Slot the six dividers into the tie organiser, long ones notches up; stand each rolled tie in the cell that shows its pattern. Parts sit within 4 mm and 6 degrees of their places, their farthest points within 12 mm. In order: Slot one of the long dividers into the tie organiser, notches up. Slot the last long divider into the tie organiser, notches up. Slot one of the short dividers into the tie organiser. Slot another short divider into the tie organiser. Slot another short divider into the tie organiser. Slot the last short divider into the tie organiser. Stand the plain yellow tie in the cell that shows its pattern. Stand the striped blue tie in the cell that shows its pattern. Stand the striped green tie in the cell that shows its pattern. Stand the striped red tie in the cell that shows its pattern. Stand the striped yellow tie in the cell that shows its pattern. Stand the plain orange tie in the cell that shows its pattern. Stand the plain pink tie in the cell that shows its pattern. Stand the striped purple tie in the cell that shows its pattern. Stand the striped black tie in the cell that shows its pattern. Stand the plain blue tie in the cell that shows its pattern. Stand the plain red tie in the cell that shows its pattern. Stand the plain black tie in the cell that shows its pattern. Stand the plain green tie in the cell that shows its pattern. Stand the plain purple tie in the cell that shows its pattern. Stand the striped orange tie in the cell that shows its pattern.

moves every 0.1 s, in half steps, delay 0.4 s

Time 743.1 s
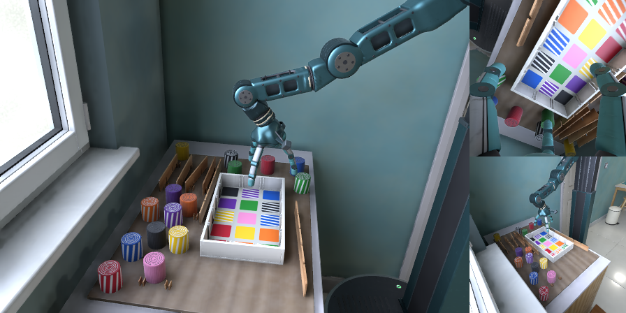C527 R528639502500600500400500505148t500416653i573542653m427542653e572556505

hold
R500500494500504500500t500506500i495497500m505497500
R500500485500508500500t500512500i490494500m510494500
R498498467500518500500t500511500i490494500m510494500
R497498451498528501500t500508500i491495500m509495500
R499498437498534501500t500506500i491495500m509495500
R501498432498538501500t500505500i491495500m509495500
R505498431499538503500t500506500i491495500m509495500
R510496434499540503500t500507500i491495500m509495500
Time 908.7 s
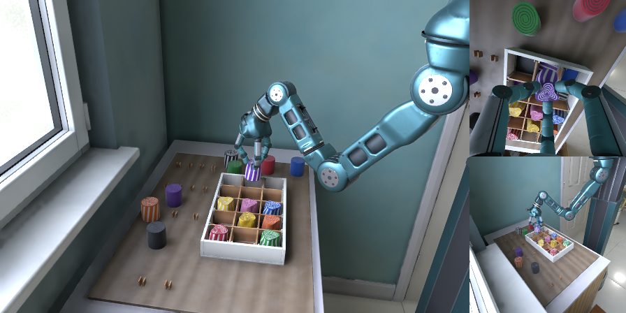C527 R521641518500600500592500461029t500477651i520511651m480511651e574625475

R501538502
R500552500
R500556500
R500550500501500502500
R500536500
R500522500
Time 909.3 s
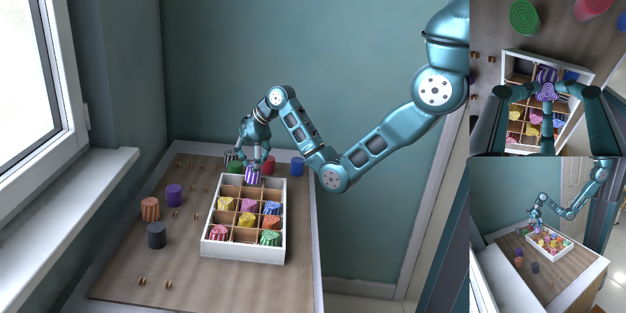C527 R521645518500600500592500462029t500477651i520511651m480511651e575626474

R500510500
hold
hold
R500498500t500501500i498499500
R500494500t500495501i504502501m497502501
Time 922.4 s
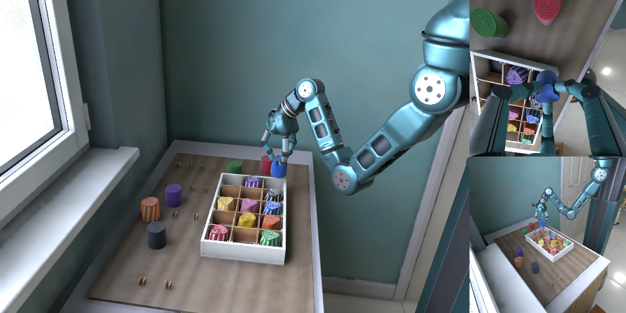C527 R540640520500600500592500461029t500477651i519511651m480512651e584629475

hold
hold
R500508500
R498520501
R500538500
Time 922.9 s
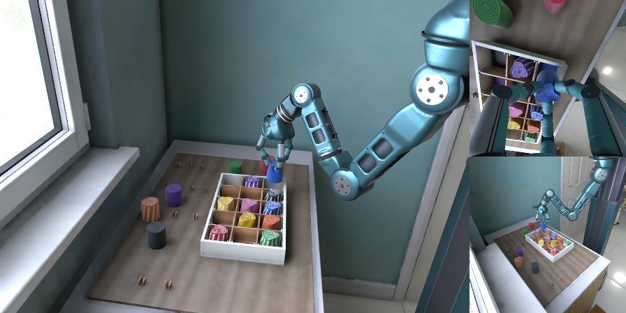C527 R537641516500600500592500461029t500477651i519511651m480512651e583630472

R500552500
R500556500
R500550500
R500536500
R500522500
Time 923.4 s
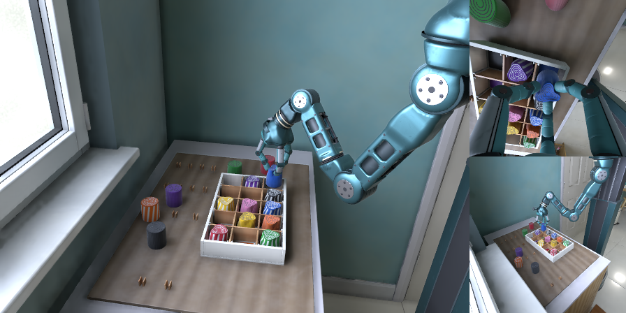C527 R537647516500600500592500461029t500477651i519511651m480512651e585631470

hold
hold
hold
R500500500
Rt500501500m501499500
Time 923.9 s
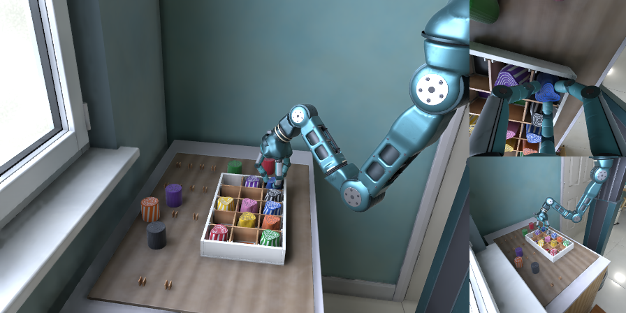C527 R537657516500600500592500461029t500477651i519511651m480512651e589634466

R500498500t500495501i504502501m496502501
R500496500t500484501i514508501m487508501
R500492500t500478501i520511501m481511501
R500488500t500481500i517510500m484509500
R498480501t500487500m489507500
R499470504t500496500m496503500
R500458525
R500454552t500501500
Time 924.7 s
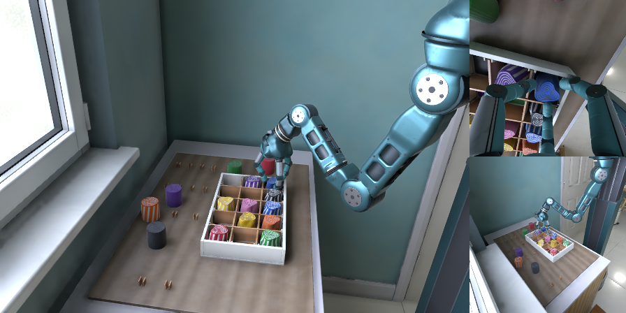C527 R537656516500600500592500461054t500464652i531518653m470518652e589634466

R499472580
R498498597
R498516604
R498524604
R498526597
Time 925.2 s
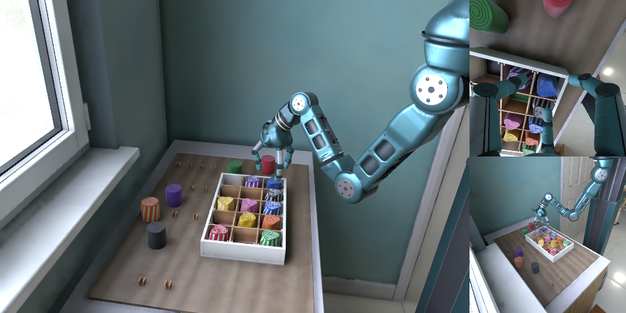C527 R537647521500600500592500461078t500453653i541524652m459523652e585630473

R499526587
R500520565
R498514540
R500506519
hold
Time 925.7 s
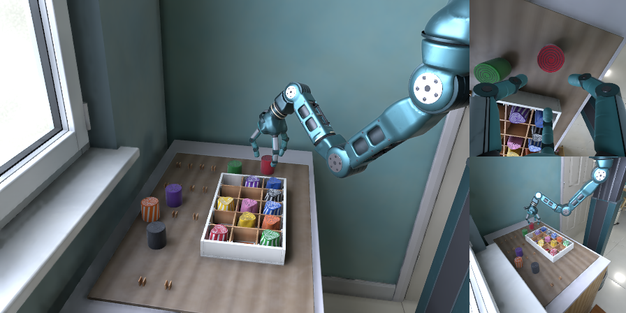C527 R537651547500600499592499461078t500453652i541524652m459523652e582620489

R500500500
hold
hold
hold
hold
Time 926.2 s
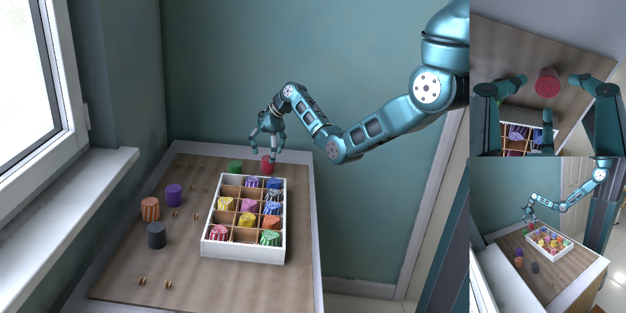C527 R537654557500600500592500461078t500453652i541524652m459523652e581616494

R500516500t500504500i497498500m503498500
R500530500t500509500i492495500m508495500
R500528500t500512500i490494500m510494500
R500512500t500512500i490494500m510494500
R500504500t500512500i490494500m511494500
Rt500510500i490494500m510494500
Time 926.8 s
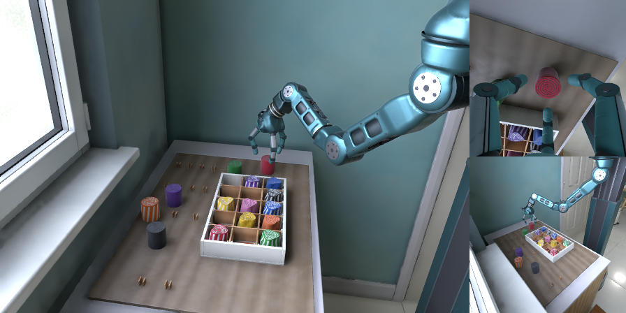C527 R536655557500600500592500461076t500454652i540523652m460523652e582616494

Rt500505500i496498500m505497500
Rt500504500i495497500m504497500
Rt500504499i496498499m504497499
Rt500505498i495497498m506497498
Ri495497498m506497498
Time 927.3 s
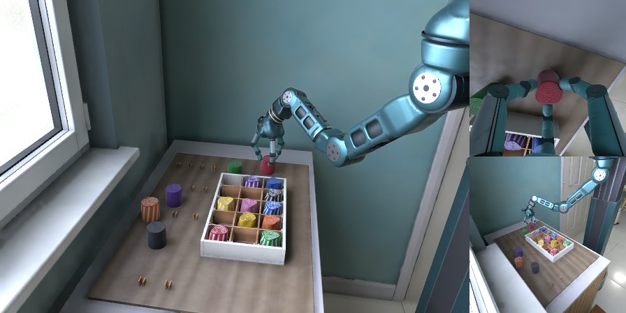C527 R537659557500600500592500461042t500472653i526515653m475515653e582617493

hold
hold
R500484500
R500464500
R500434500
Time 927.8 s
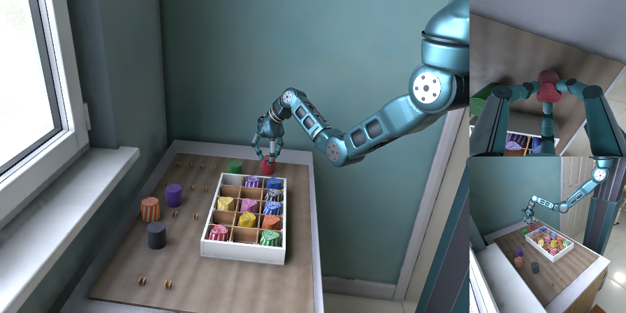C527 R537659557500600500592500461031t500477652i521512652m479512652e582617493

R498412494500498500500
R486412469500490500500t500502500
R472430440500480500500
R462456414499470498500
R455476401497466499500t500502499
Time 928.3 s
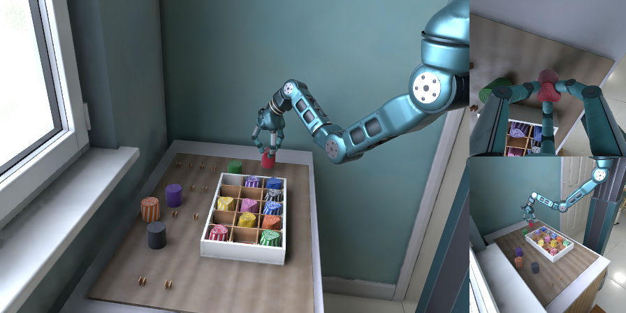C527 R537649557500600500592500461030t500477651i520512652m480511652e581615495

R454492395497464499500t500502500i499499500
R452498396498464501500t500501500m501499500
R453504393498464501500
R454506395498464501500i499500500
R454508395500464500500
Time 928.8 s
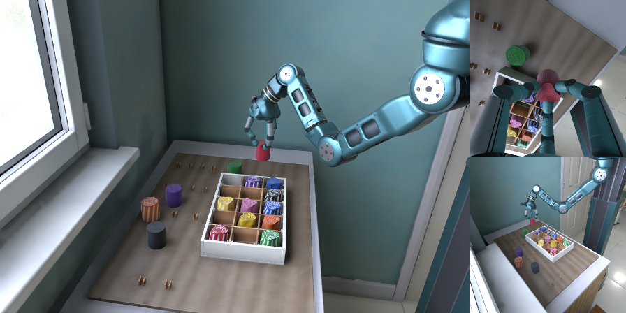C527 R528635538500600500599500483029t500478652i520512652m480511652e576615491

R454508395500464500500m501499500
R452510396498464501500
R454510397497464499500
R454510397497464499500
R452510398498464501500
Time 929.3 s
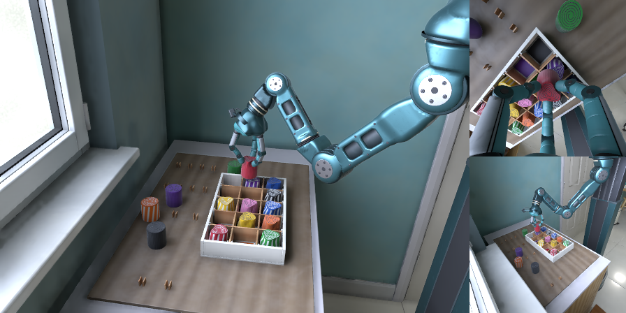C527 R516637511500600501599500516030t500478652i521512652m480512653e570621479

R455512401498466501500
R460512408500468500500
R469508430500476500500
R480504456499484503500
R489502480
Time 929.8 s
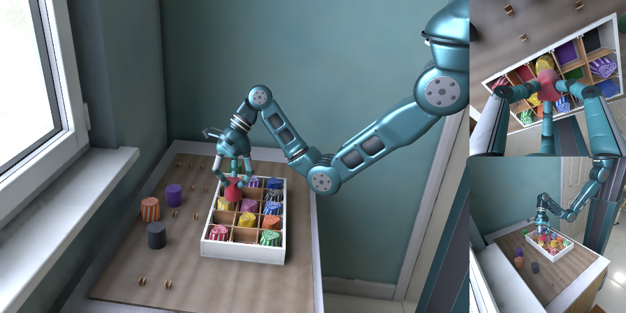C527 R503639483500600500588500547030t500478652i521512652m480512653e564623468

R498500494
R500500500500500500500
hold
R500500500
R500508500
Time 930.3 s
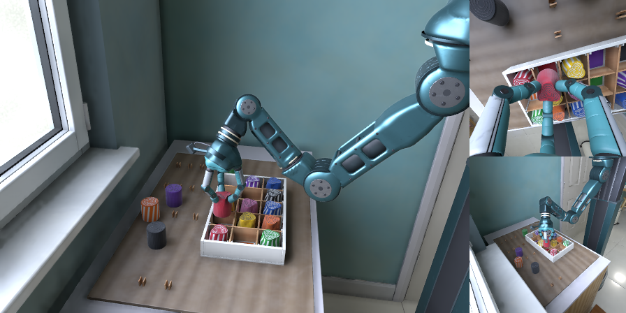C527 R497641470500600500580500561030t500478652i521512652m480512653e561622461

R502520499
R502538499
R500552500
R500554500
R500550500
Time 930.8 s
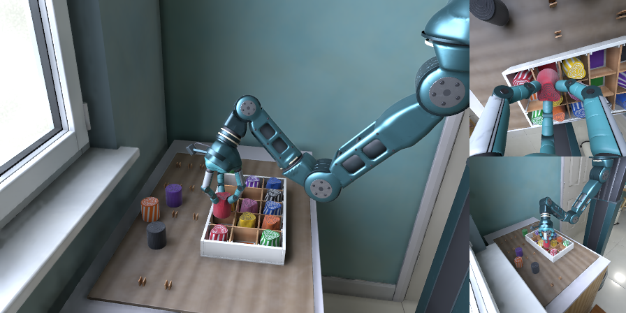C527 R497642470500600500579500561030t500478652i521512652m480512653e561623461

R500536500
R502522499
R500508500
hold
hold
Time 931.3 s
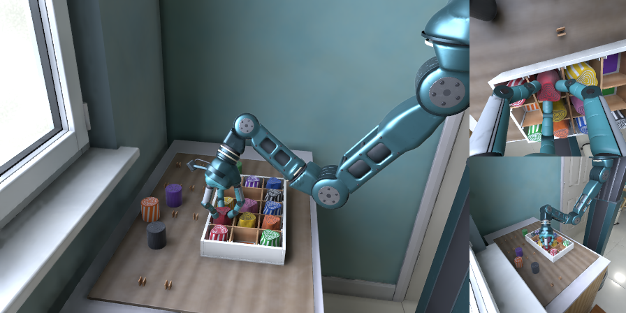C527 R497655470500600500580500561030t500478652i521512652m480512653e566626459

Ri499500500m501500499
R500496500t500494501i504503501m496502500
R500492500t500484501i513508501m487508500
R500486500t500478500i518510500m481511500
R500478500t500483499i515509499
R496468499t500490499
R470458491
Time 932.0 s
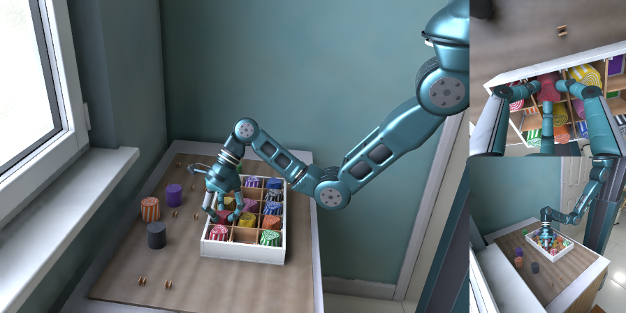C527 R497657470500600500580500561033t500476652i522513653m479512653e567627458

R441456481501500502500t500499500
R414472473502500506500
R402496469502500506500
R395512467502500506500
R395520467504500507500
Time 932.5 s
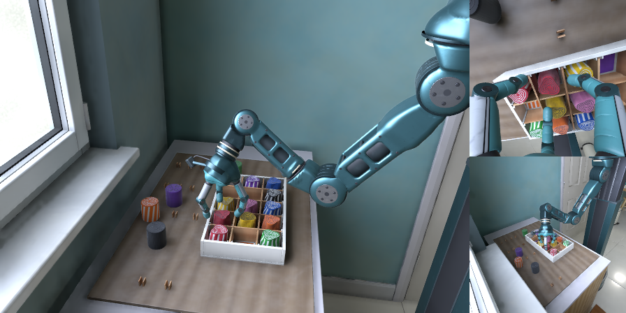C527 R495650469500600500580500561076t500453652i540523652m460523653e563624459

R400524469504500507500
R409524473502500508500
R432520478
R456514487
R479508494501500504500
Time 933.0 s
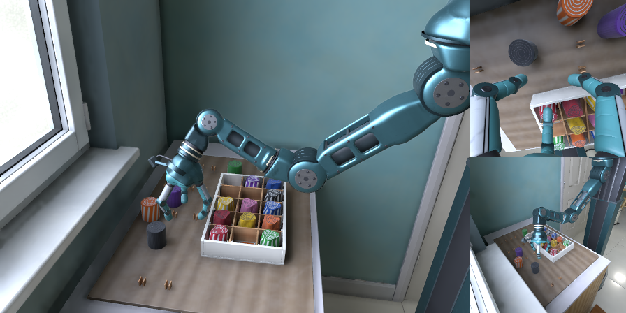C527 R470648461496600502579502561077t500453652i541523652m460523653e547612456

hold
hold
hold
R498520501t500503500i498499500m503498500
R498538501t500508500i493496500m508496500
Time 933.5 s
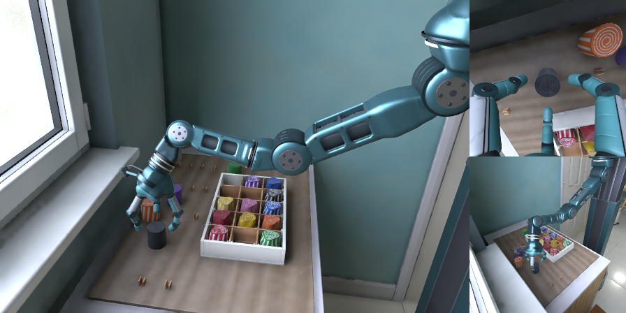C527 R454653457493600503579503561077t500453652i541523652m460523653e537600454

R501534502t500512500i490494500m511494500
R501516502t500512500i490494500m511494500
Rt500512500i490494500m511494499
Rt500511500i490494500m506496500
Rt500505500i496498500m505497500
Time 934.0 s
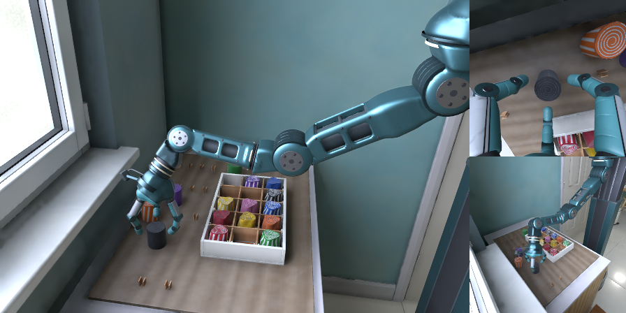C527 R454657457492600503579504561071t500457652i539522652m463522653e537600454

Rt500504500i495497500m504497500
Rt500503499i497498499m504498499
Rt500505499i495497498m505497498
Ri495497498m505497498
Rt500504499
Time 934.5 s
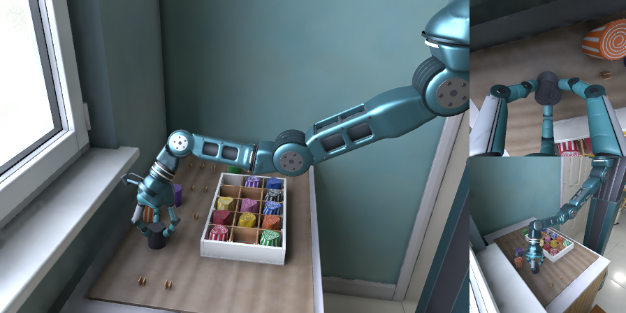C527 R454659457492600504579504561040t500473653i525515653m475515653e538601454

hold
R500498500
R500484500t500503499i497498499m504498499
R500466500
R498438501
R503416503500502500500
R518412522500506500500i497498499
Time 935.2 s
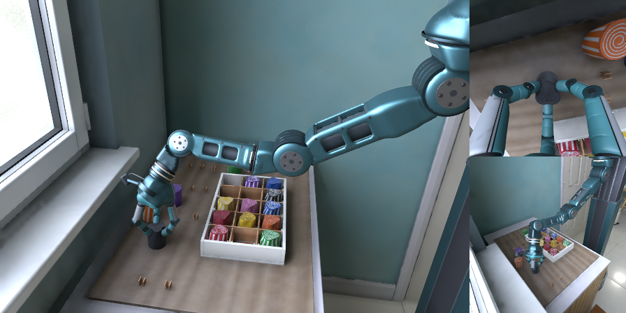C527 R454659457492600503579504561032t500477652i522512652m479512652e538601454

R538426547500512500500
R554452569499516498500
R564476582499520498500
R570494587499520498500i498499500m502499499
R571502589500520500500i499499500
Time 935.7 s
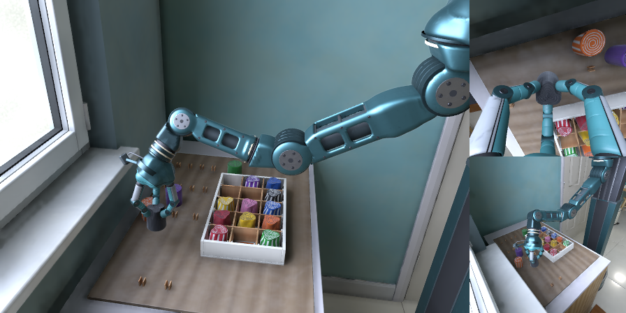C527 R455642458492600504580504559030t500477652i521512651m480512652e538600455

R568504587500520500500t500501500
R568508587499522498500i499500500m501500500
R570510587499522498500
R571512589501520497500
R568512587502520499500
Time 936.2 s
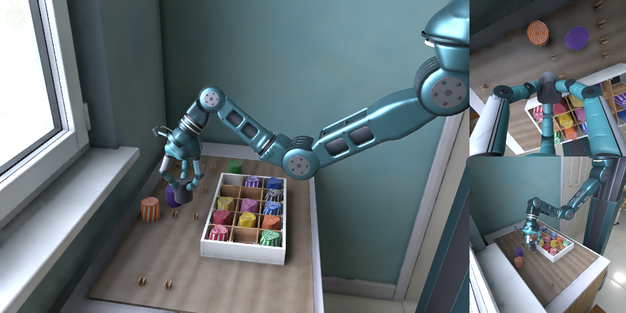C527 R472636479492600505589505545030t500478652i521512652m480512652e547609464

R567514585500520500500
R564514582500520500500t500501500
R560512575501518497500
R544508557502514499500
R529506537500508500500
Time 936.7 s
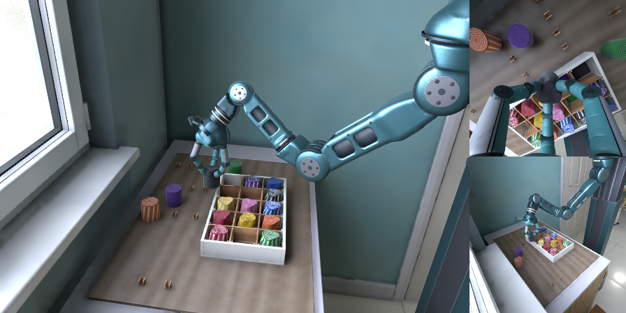C527 R490639502494600506596505527031t500477652i521512652m479512652e558616473

R514502517500504500500i499500500
R504500505
R500500500
hold
hold
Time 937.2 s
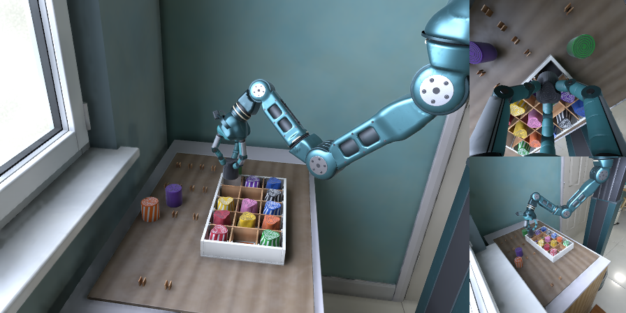C527 R503641519494600506599505514031t500477653i521512652m479512652e566618480

R501508502
R499520503
R499538503
R500552500
R502556499
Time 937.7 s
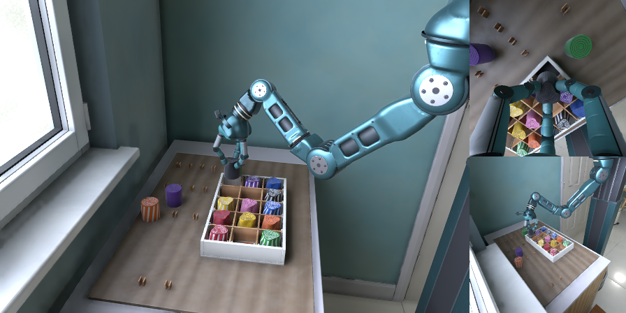C527 R504641520494600507599505513031t500477653i521512653m479512652e567618480

R500550500
R500534500
R500522500
R500510500
hold
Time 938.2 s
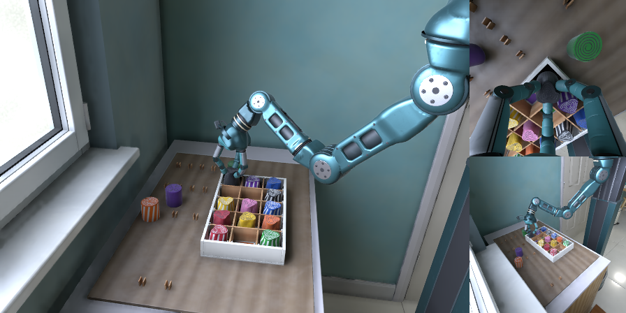C527 R504652520495600507599504513031t500477653i521512653m479512652e569621478

hold
R500498500t500499500i501501500m499501500
R500496500t500490501i509505501m491505501
R500492500t500480500i516509500m484509500
R500488500t500479500i518510500m483510500
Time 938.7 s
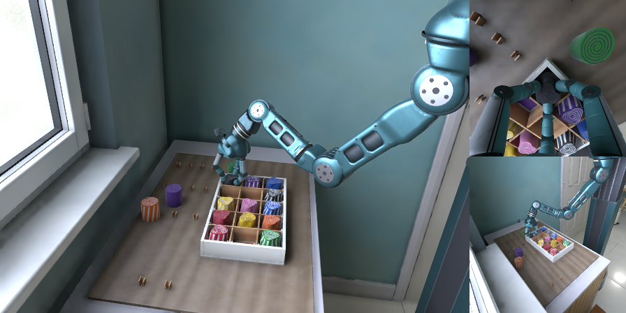C527 R504657520494600507599505513031t500477653i521512652m479512652e570622477

R498482501t500479500i517510500
R499476504t500492500i508505500
R502466518499500498500t500499500i502501500
R504462539497500497500
R506480565494500496500
R509506585492500494500
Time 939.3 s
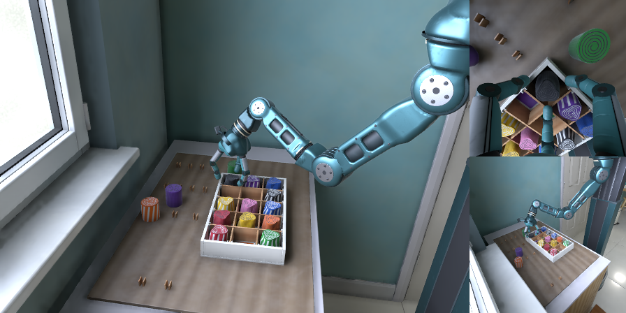C527 R504655520494600507599505513073t500454653i538522653m462522653e570622477

R509522587492500496500
R507524575495500497500
R506520553497500497500
R504512532
R502506514
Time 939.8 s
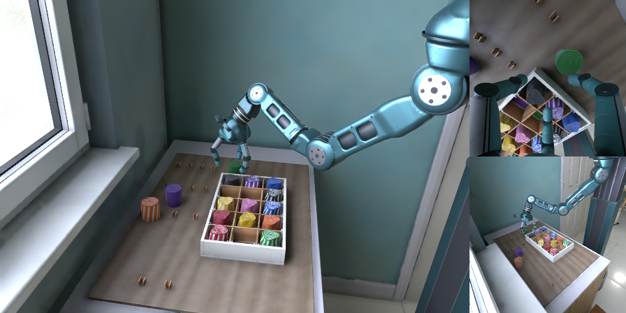C527 R505649533498600503599502513077t500453653i541523653m460523653e566613487

hold
R500502500
hold
hold
R500516500t500503500i498499500m503498500
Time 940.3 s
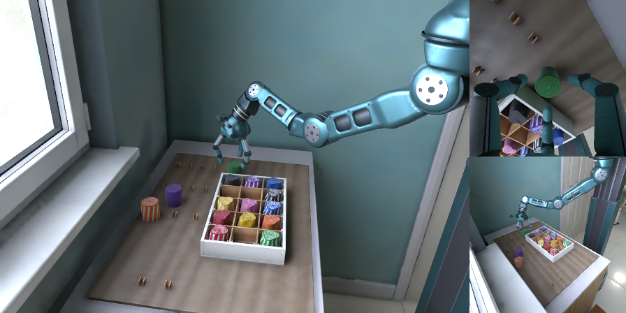C527 R507654545500600500599500513077t500453653i541523653m460523653e565603496

R500530500t500509500i493496500m508496500
R500526500t500513500i490494500m511494500
R500512500t500513500i489494500m511494500
Rt500513500i489494500m511493500
Rt500506500i489494500m505497500
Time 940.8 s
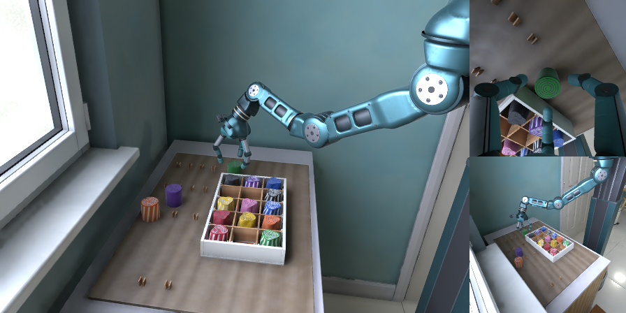C527 R507655546500600500599500513076t500454653i540523653m460523653e565603496

Rt500506500i495497500m506497500
Rt500502499m502499499
Rt500506498i495497498m507496498
hold
Rt500505499
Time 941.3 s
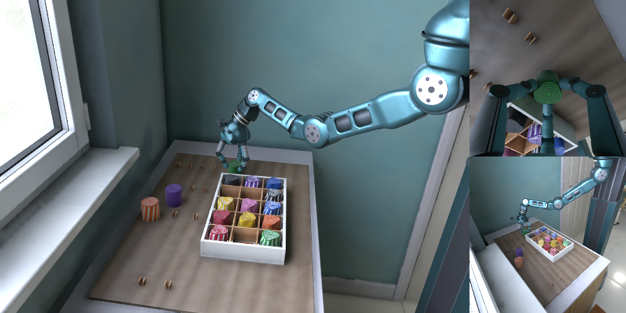C527 R507659546500600500599500513042t500472653i526515653m475515653e565604496

hold
R500498500i497498499
R500484500m504498499
R500464500i497498499
R500436500m503499499
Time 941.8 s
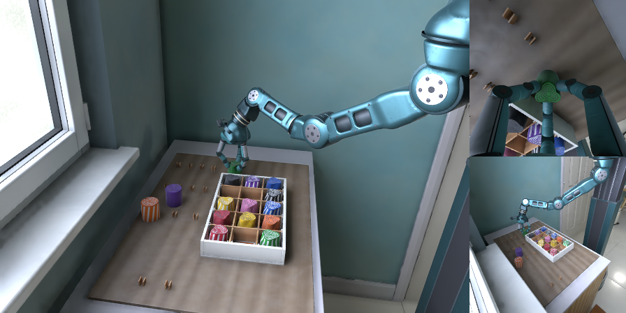C527 R507659546500600500599500513032t500477652i522512652m479512652e565604496

R501412496i498499500m501499500
R506408473t500501500i499500500
R515422443
R522456413m501500500
R527486395
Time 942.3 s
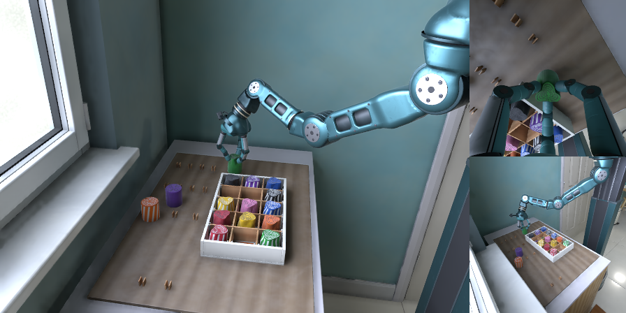C527 R507649546500600500599500513029t500477652i520512652m480511652e565603496

R529508388
R529518388
R529524394
R528524403
R520518426497500499500
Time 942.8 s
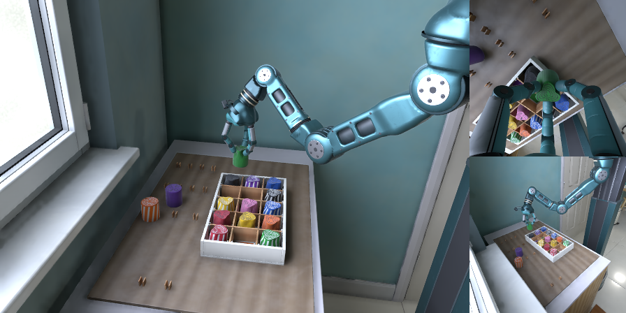C527 R512636527499600501599501513031t500477652i521512652m480512653e566612489

R512512452
R505506477
hold
hold
hold
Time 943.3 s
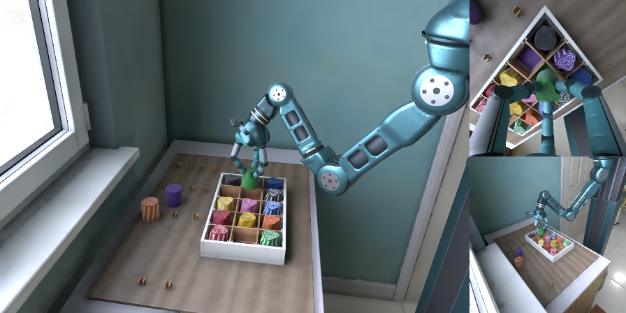C527 R518641503499600501599500513030t500477652i521512652m480512653e573626473

R500508500
R501520502
R501538502
R501552502
R500556500
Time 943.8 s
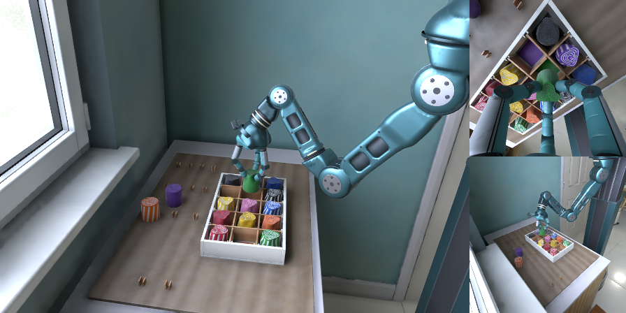C527 R518641501500600500599500513030t500477652i521512652m480512653e574627471

R500550500
R499536498
R499522498
R500510500
hold
